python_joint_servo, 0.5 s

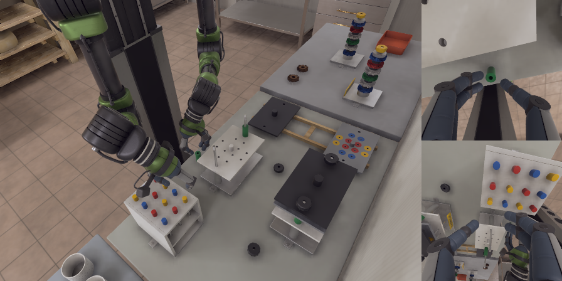R joints 30 -3 135 39 -103 158, 402 -296 242, -2 25 -97, -96 -27 -5, 44, tips 0 -31 145, 12 30 147, -12 30 147. L joints -52 -11 114 32 -80 125, 252 -86 75, 1 1 -100, -30 -95 -1, 29, tips 0 24 146, 12 -22 146, -12 -23 147. Torso joints 670. Base. Camera 750 -504 800, -48 48 -73, 77 64 -9
right.servo_j([0.524, -0.056, 2.359, 0.687, -1.794, 2.761])
right.gripper.move(0.044)
right.move_thumb(0.000, -0.031, 0.145)
right.move_index(0.012, 0.030, 0.147)
right.move_middle(-0.012, 0.030, 0.147)
left.servo_j([-0.901, -0.192, 1.998, 0.561, -1.400, 2.185])
left.gripper.move(0.029)
left.move_thumb(0.000, 0.024, 0.146)
left.move_index(0.012, -0.022, 0.146)
left.move_middle(-0.012, -0.023, 0.147)
torso.move(0.670)
base.move(0.000, 0.000, 0.000)

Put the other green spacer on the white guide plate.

right.servo_j([0.520, -0.053, 2.358, 0.683, -1.793, 2.764])
left.servo_j([-0.902, -0.191, 1.987, 0.565, -1.395, 2.175])
left.move_thumb(0.000, 0.023, 0.145)
